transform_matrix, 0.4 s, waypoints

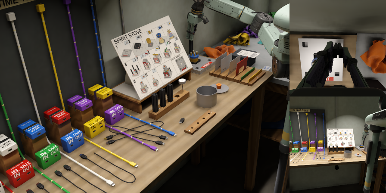R 881 -62 1010, 25 4 -97, 18 -98 0, 19. Base. Camera -483 1326 1703, 70 -52 -49, -63 -78 -8
matrix: 0.952 0.181 0.246 0.881 0.176 -0.983 0.044 -0.062 0.250 0.002 -0.968 1.010; gripper: 0.019
base: 0.000 0.000 0.000

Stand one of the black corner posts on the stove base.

matrix: 0.952 0.182 0.245 0.879 0.176 -0.983 0.044 -0.060 0.249 0.001 -0.969 1.004; gripper: 0.010
